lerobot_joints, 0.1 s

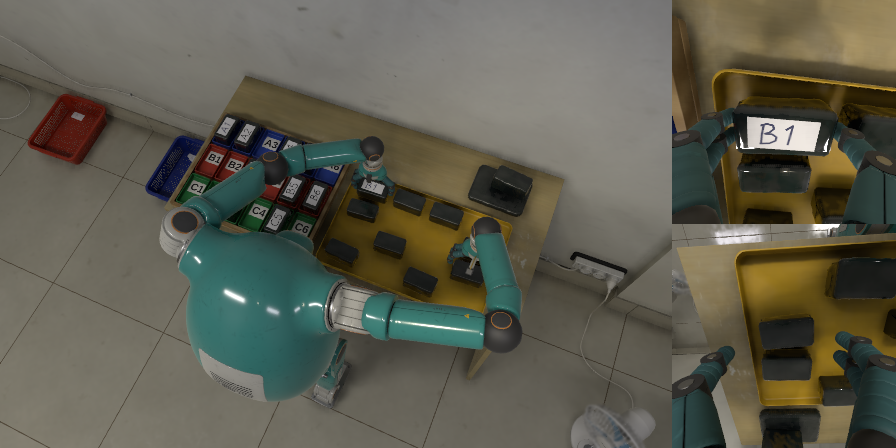R joints 30 100 -33 112 93 -72 -63, 355 -459 133, -1 0 -100, 1 100 0, 111, tips 0 -65 145, 12 64 146, -12 64 146. L joints 87 5 -67 44 -109 82 -32, 529 -78 44, 0 -1 -100, 6 -100 1, 99, tips 0 59 145, 12 -56 146, -12 -57 146. Torso joints 467. Base. Camera -327 -438 1753, 36 22 -90, 40 -91 -6
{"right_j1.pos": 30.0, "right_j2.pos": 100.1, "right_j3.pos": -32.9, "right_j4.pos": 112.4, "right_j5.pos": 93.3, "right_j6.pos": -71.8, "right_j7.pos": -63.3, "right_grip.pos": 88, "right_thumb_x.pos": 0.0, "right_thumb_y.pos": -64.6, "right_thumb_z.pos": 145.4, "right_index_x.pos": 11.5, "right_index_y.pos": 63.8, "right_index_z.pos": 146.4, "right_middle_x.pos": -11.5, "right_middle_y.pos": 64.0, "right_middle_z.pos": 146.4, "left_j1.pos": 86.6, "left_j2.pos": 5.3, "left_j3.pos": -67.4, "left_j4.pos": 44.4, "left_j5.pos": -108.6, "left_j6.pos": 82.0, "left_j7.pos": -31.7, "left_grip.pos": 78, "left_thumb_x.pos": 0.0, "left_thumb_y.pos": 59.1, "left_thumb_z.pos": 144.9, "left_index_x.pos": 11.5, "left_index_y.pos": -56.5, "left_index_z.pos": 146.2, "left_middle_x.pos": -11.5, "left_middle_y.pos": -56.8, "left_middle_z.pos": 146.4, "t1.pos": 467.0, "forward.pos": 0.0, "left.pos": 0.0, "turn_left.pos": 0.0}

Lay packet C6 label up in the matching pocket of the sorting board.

{"right_j1.pos": 28.7, "right_j2.pos": 96.5, "right_j3.pos": -34.7, "right_j4.pos": 110.9, "right_j5.pos": 88.8, "right_j6.pos": -69.9, "right_j7.pos": -62.9, "right_grip.pos": 88, "right_thumb_x.pos": 0.0, "right_thumb_y.pos": -65.0, "right_thumb_z.pos": 145.5, "right_index_x.pos": 11.5, "right_index_y.pos": 63.8, "right_index_z.pos": 146.3, "right_middle_x.pos": -11.5, "right_middle_y.pos": 64.5, "right_middle_z.pos": 146.2, "left_j1.pos": 86.6, "left_j2.pos": 5.4, "left_j3.pos": -67.4, "left_j4.pos": 44.6, "left_j5.pos": -108.6, "left_j6.pos": 82.0, "left_j7.pos": -31.6, "left_grip.pos": 66, "left_thumb_x.pos": 0.0, "left_thumb_y.pos": 50.1, "left_thumb_z.pos": 146.9, "left_index_x.pos": 11.5, "left_index_y.pos": -50.5, "left_index_z.pos": 147.2, "left_middle_x.pos": -11.5, "left_middle_y.pos": -49.8, "left_middle_z.pos": 147.4, "t1.pos": 467.0, "forward.pos": 0.0, "left.pos": -0.1, "turn_left.pos": 0.0}
